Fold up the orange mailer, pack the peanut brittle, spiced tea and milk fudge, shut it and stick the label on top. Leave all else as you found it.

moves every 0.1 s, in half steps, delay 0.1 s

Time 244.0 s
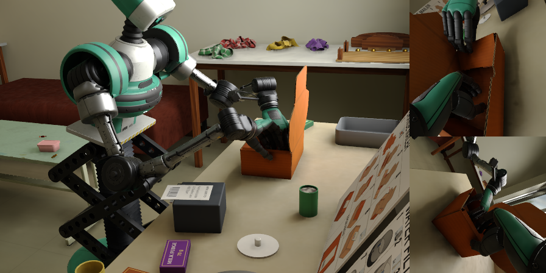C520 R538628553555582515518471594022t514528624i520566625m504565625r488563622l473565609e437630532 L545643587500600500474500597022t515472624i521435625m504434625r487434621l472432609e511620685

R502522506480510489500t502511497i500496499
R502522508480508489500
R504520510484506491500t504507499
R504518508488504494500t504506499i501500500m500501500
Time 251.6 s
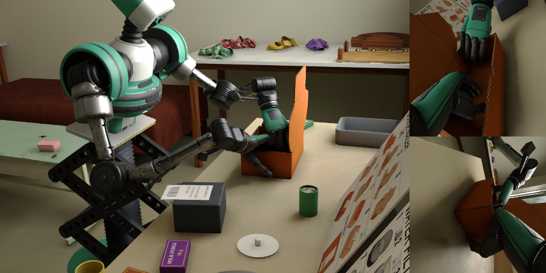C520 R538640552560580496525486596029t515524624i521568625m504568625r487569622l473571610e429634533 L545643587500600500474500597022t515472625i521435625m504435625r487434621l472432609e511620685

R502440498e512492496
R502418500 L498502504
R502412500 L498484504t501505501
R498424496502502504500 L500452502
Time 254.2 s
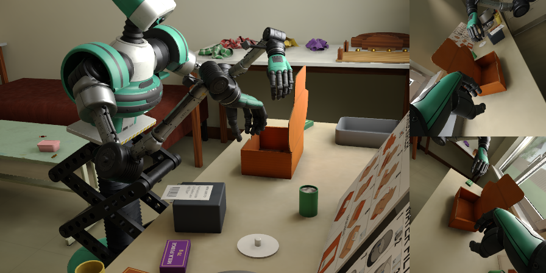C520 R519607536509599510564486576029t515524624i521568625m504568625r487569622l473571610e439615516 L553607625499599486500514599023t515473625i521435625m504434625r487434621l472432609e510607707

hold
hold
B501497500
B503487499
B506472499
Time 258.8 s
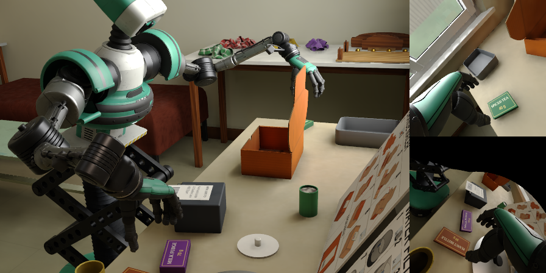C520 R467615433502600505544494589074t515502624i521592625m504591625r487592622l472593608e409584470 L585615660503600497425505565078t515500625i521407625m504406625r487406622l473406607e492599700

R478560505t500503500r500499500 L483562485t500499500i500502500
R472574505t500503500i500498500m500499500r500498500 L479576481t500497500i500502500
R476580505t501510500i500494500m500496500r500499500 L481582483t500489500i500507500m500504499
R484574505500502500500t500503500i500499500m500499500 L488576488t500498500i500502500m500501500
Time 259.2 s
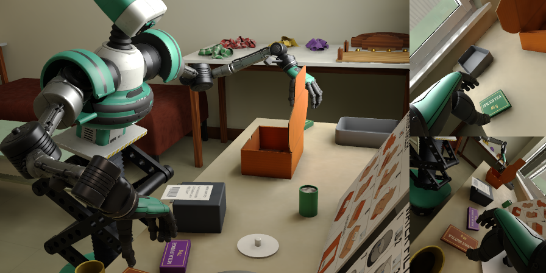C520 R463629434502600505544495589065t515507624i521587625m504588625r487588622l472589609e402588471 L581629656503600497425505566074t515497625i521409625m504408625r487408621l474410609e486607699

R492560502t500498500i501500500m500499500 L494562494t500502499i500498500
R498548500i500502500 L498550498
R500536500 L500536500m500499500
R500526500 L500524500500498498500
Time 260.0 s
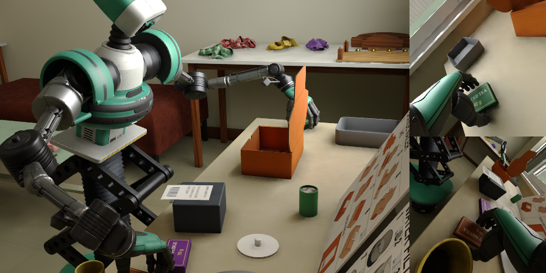C520 R461643435503600505545494589064t515508624i521586625m504586625r487587622l472589609e401591472 L580643655504600497424505565074t514497624i521408625m504409625r487408621l474410609e483611697

Rt500503500i500497500m500497500r500497500l500496500 Lt501495501i500502500m500503500r500503500l499501500
Rt500505500i500495500m500495500r500495500l500493500 L500504500t501495500i500505500m500505500r500505500l499504500
Ri500495500r500495500 L500502500t501496500m500505500r500505500l499503500
Rt500505500i500495500m500495500r500495500l500494500 Lt501496500i500505500m500505500r500505500l499500499
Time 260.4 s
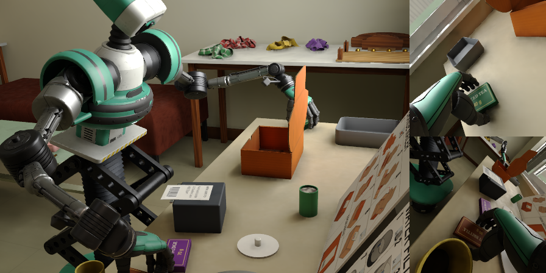C520 R461643435502600505545495589061t515508624i521584625m504584625r487585622l472585609e401591472 L580643655503600497424504565071t514496625i521410625m504411625r487410621l474414610e483611697

Rt500505500i500495500m500495500r500495500l500494500 Lt501495500i500505500m500505500r500505500l499497498
Rt500505500i500495500m500495500r500495500l500493500 Li500505500m500505500r500505500l499497498
Rt500505500i500495500m500495500r500495500l500494500 Lt500495500i500505500m500505500r500505500l499492498
Rt501505500i500495500m500495500r500495500l500494500 Lt500494500i500505500m500505500r500505500
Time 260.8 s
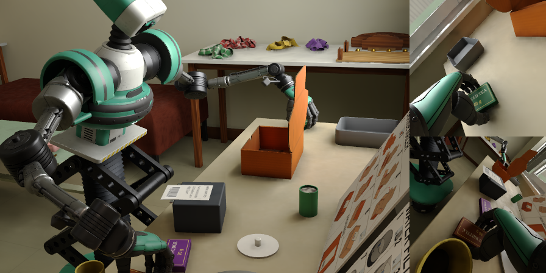C520 R461643435502600505545495589052t514511624i521578625m504578625r487579622l472577609e401591472 L580643655503600497424504565062t515494624i521417625m504417625r487417621l474418611e483611698

Rt501505500i500495500m500495500r500495500l500494500 Li500505500m500505500r500505500
Rt501501500i500495500m500498500r500495500l500494500 Lt500494500i500505500m500505500r500505500
Rt501509500i500497500r500499500l500500501 Lt500494500i500505500m500505500r500505500
Rt501518498i500494499m500498499r500498499l500502500 Lt500499500i500505500m500505500r500505500
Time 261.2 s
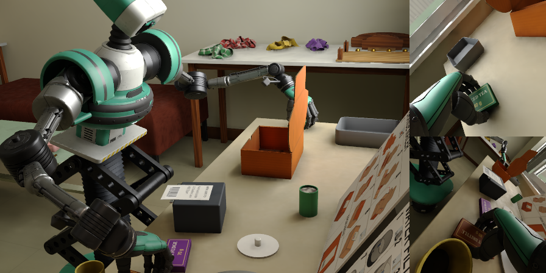C520 R462643435502600505545495589047t515511624i521573626m504574625r487573622l472569609e401591472 L580643655503600497424504565053t515492624i521423626m504423625r487423622l473410609e483611698

R500500500500500500500t502525496i500491498m500496499r500497499 Lt500497500i500501500m500501500r500506500
Lt501489499i500504499m500501499r500501500
Rt501525495i500487497m500492498r500497499l500498500 Lt501479499i500507499m500503499r500502500
Rt501524496 Lt502474497i500510498m500505498r500502499l500501500
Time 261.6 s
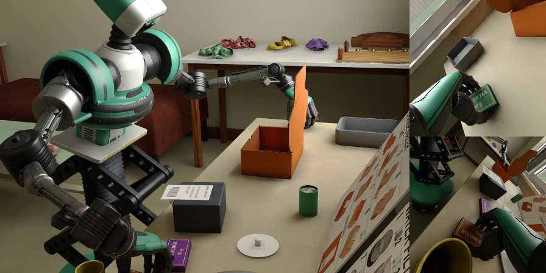C520 R461643435502600504545495589045t516514624i521574626m504574625r487574622l472571609e401591472 L580643655503600497424505565051t515492624i521425625m504425625r487425622l473410609e483611697

R500498500 L500500500
R500488500t500524496 L502488500t501476497i500512498m501507499r501504499
R500472500 L502472500r501503499l500502501
R500452500 L500452500
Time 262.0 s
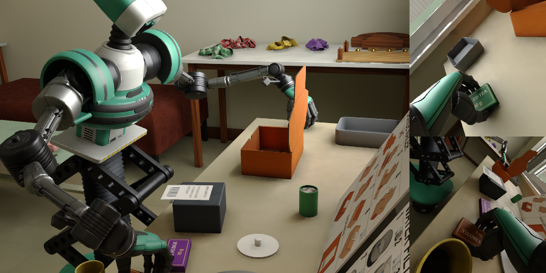C520 R462643435502600505545495589045t515514624i521574625m504574625r487574621l472569609e401591472 L580643655503600497424504565049t516489624i521425625m504425625r487425622l473411609e483611698

R498436502 L498438500t500476496m500507498
R498418502 L498418502l500499500
R500404502e500470494 L500404500
R506406512e502472494 L496404498500506500500
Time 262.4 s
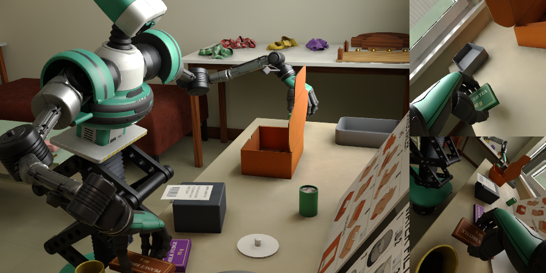C520 R461630435502600504545495589045t515514624i521573625m504574625r487574621l472569609e400587471 L580630655504600497424505565049t516489624i521425625m504425625r488425621l473412610e486607699

R513418524e500478496 L492418494500512500500
R525442543502498500500 L488442490500520500500
R536462561 L483464485500526500500
R547482579 L479484483500532500500
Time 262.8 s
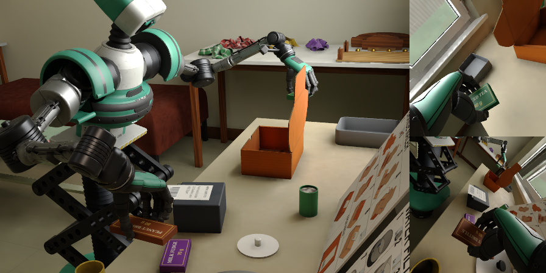C520 R464613439502600505545495589045t515514624i521573625m504574625r487574621l472569609e399583471 L579613654504600496430505571049t516489624i521425625m504425625r488425621l473412610e490599700

R551492588500498500500 L477496481500536500500
R553496594t499524495r501498500 L477500479500536500500
R555498596 L475500479500538500500
R555500596e512510500 L475500479498538500500
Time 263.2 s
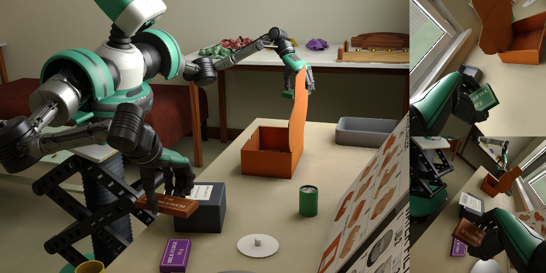C520 R475610457502600504544496590045t515514624i521573625m504574625r487574621l472569609e397583471 L574611650503600496449505586049t516489624i521425625m504425625r488425621l473412610e492598699

R555500594502498498500e520514499 L475500479498538502500
R555498594 L477500479500536502500t499477496r500502500
R557500596 L477500479500536500500
R557498596502498500500 L475500477500538500500
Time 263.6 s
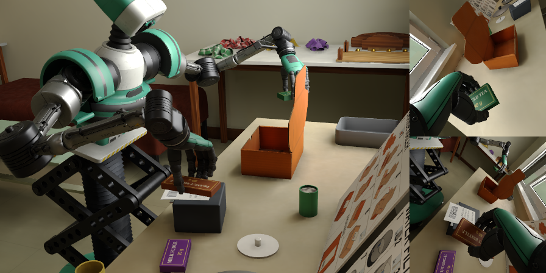C520 R486610477502600504543495590045t514514624i521573625m504574625r488575622l472569609e401587471 L569611645501600495475505597049t516489624i521425625m504425625r488425621l473412610e495599697

R555498594 L475500479500538500500
R555498594 L477500479500536500500
R555500594500498498500 L477500481500534500500
R555502594e562518514 L481498485498528500500
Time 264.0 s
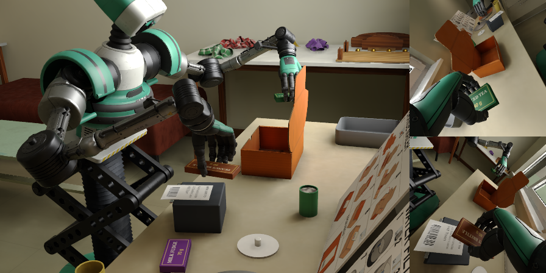C520 R499610499501600505542495591045t514514624i521573625m504574625r488575622l472569609e416594473 L564612640500600495505505600049t515489624i521425625m504425625r488424622l473412610e499599693

R553502594 L486498488498520500500
R553502594 L492500494500510502500
R553504594502498498500
R555506594 L500498500500500500500
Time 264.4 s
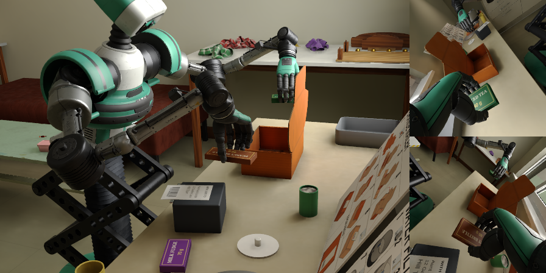C520 R509611517501600504541495591045t514514624i521573625m504574625r488575622l472569609e427597476 L561612638499600495517505598049t515489624i521425625m504425625r488424622l473412610e501599692

R555506594500498498500 L500498500
R553506594
R553506594
R555506594502498500500
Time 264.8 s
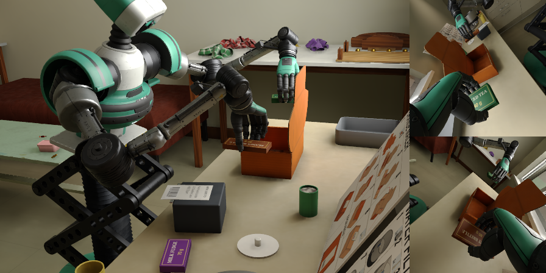C520 R521612537502600504539495592045t514514624i521573625m504574625r488575622l472569609e443600484 L561612638499600495517505598049t515489624i521425625m504425625r488424622l473412610e501599692

R555506594
R555506594500498498500e564490554
R553506592e560486556
R553506588e556488560
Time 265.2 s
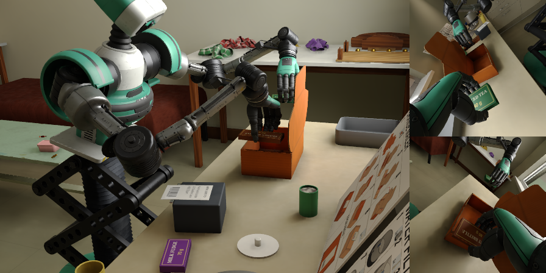C520 R532614557501600505538495592045t514514624i521573625m504574625r488575622l472569609e457599496 L561612638499600495517505598049t515489624i521425625m504425625r488424622l473412610e501599692

R549506582e550488560
R538504565502498498500
R525502545t501524495
R515500522500500498500
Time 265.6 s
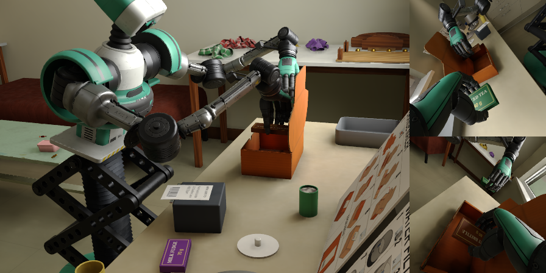C520 R542615574501600505537495593045t514514624i521573625m504574625r488575622l472569609e468596508 L561612638499600495517505598049t515489624i521425625m504425625r488424622l473412610e501599692

R504500506
hold
hold
hold
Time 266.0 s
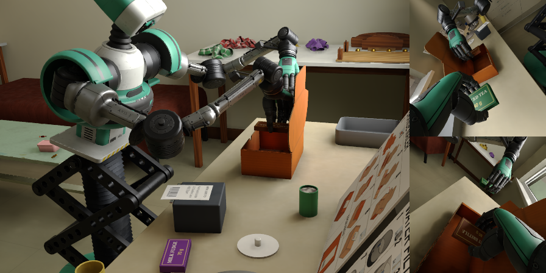C520 R544615577502600505537495593045t514514624i521573625m504574625r488575622l472569609e469596510 L561612638499600495517505598049t515489624i521425625m504425625r488424622l473412610e501599692

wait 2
L498498500
R500496498
hold
R498498500
hold
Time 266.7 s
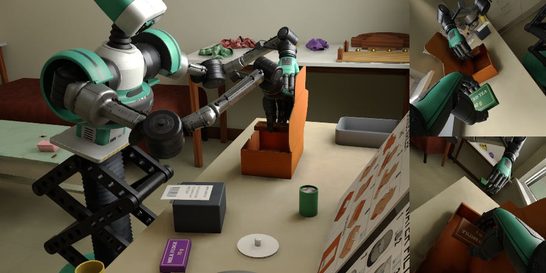C520 R544615577502600505537495593045t514514624i521573625m504574625r488575622l472569609e469596510 L561612638499600495517505598049t515489624i521425625m504425625r488424622l473412610e501599692

R498510500
R500530500t502524496i499487497
R498554500
R498572500
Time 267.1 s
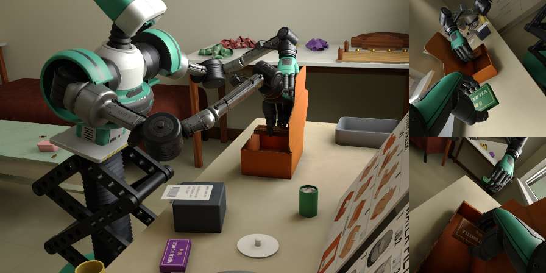C520 R544621577502600505537495593045t515514624i520573625m504574625r488575622l472569609e468599510 L561612638499600495517505598049t515489624i521425625m504425625r488424622l473412610e501599692

R498580500500498500500
R498576500
R498562500
R498546498
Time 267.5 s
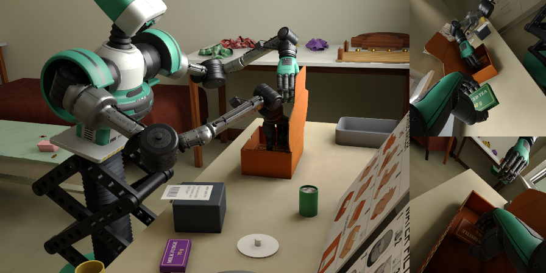C520 R544635577502600505536495593045t515514624i520573625m504574625r488574622l472569609e466604511 L561612638499600495517505598049t515489624i521425625m504425625r488424622l473412610e501599692

R500534500
R500526500
R498518500
R498508500
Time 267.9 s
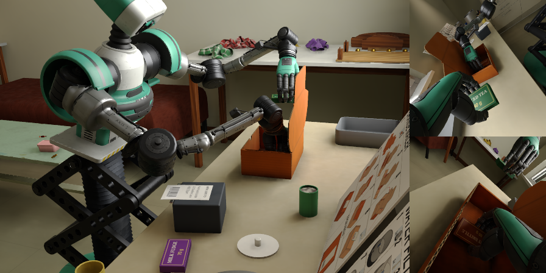C520 R544642577502600505536495593045t515514624i520573625m504574625r488574622l472569609e464608512 L561611638499600495517505598049t515489624i521425625m504425625r488424622l473412610e501599692

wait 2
R500504500t500518497i500490498m501494499r500498500
R500502500t500506500i500497500m500498500r500499500
R500500500t500499500i500501500m500501500r500501500
Rt500499500i500501500m500501500r500501500l500502500
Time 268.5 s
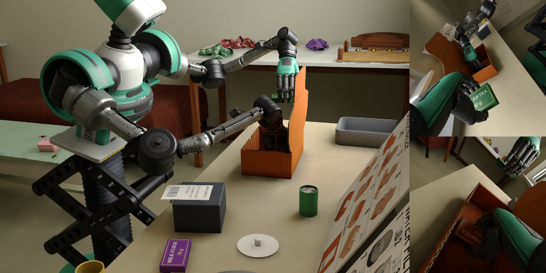C520 R544642577502600504536495593048t515512624i520575626m504575626r488575622l472569609e464608512 L561612638499600495517505598049t515489624i521425625m504425625r488424622l473412610e501599692

Rt500498500i500502500m500502500r500502500l500503500
R500498498t500498500i500502500m500502500r500503500l500504500
R500484498t500495500i500507500m500507500r500507500l500507500 Lt501477497i499513498r500503499
R500466500t500492500i500510500m500509500r500510500l500515500
R500448500t500496500i500508500l500514500e510476490
